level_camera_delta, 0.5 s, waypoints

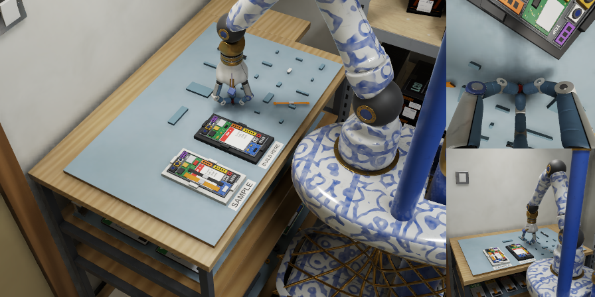R -10 1099 1184, -1 100 0, -86 -1 52, 9, tips 0 -13 132, 11 6 133, -11 6 132. Base. Camera 1120, -2 74 67, 100 3 0

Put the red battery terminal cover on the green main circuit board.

R497479485500500500491t500501499i498499499m502499498 B500500500
